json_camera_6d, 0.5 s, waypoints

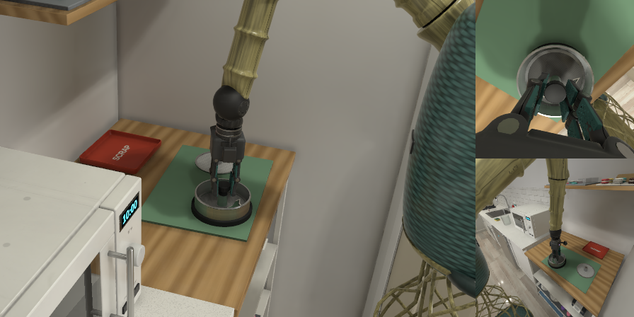R -36 69 1476, -9 87 48, 99 1 16, 33. Base. Camera 860, 8 -87 -48
{"arm": {"position": [-0.036, 0.069, 1.476], "rotation": [-0.135, -0.490, 0.861, 0.987, 0.012, 0.161], "gripper": 0.033}, "base": [0.000, 0.000, 0.000]}

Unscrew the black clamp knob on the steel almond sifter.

{"arm": {"position": [-0.036, 0.070, 1.477], "rotation": [-0.946, -0.225, 0.234, 0.312, -0.434, 0.845], "gripper": 0.000}, "base": [0.000, 0.000, 0.000]}
